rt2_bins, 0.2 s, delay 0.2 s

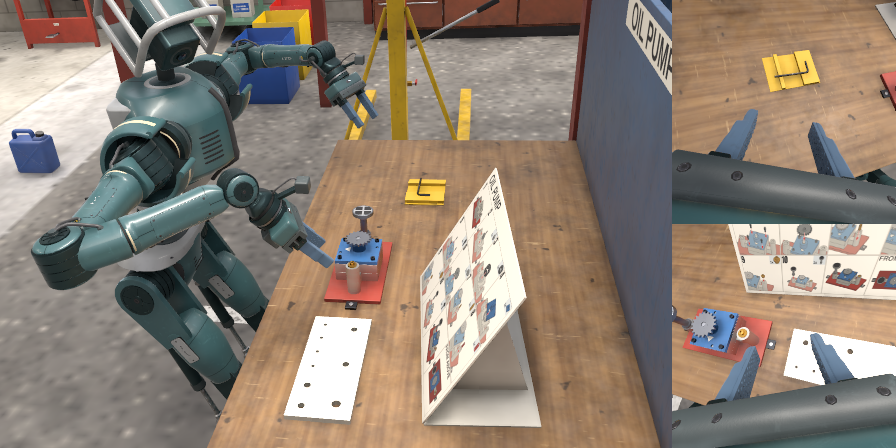R 416 -317 1044, 60 25 -76, 39 -92 0, 61. L 410 349 1034, 58 -27 -77, -43 -90 0, 61. Base. Camera 679 -1374 1743, -18 84 -51, 98 17 -8

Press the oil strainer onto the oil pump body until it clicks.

0 127 123 126 127 129 130 114 128 128 128 128 128 128 114 128 128 128
